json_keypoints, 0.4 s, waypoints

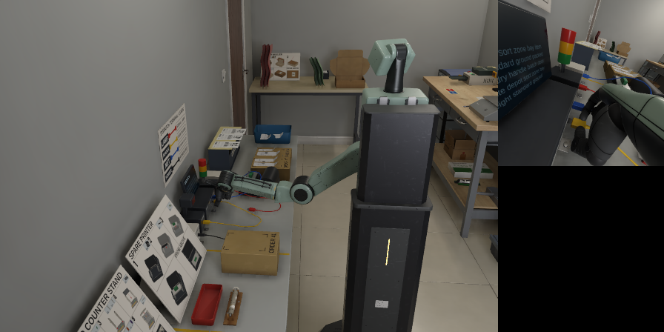R 338 722 32, 12 33 -94, 99 -11 8, 4, tips 23 39 128, 25 71 131, 8 54 76, -13 51 67. Base. Camera -1513 277 1059, 90 14 -40, 14 -99 -3
{"arm": {"points": [323.8, 683.2, 144.8, 325.7, 723.6, 31.2, 349.5, 721.0, 33.2], "thumb": [22.6, 39.4, 128.5], "index": [25.1, 70.8, 131.1], "middle": [7.8, 54.1, 76.1], "ring": [-13.4, 51.2, 67.0]}, "base": [0.0, 0.0, 0.000]}

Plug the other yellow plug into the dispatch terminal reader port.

{"arm": {"points": [323.3, 689.7, 144.3, 327.2, 729.8, 30.8, 347.0, 727.6, 32.5], "thumb": [24.6, 59.8, 118.0], "index": [28.3, 50.0, 118.0], "middle": [7.8, 53.4, 76.6], "ring": [-13.4, 51.3, 66.9]}}
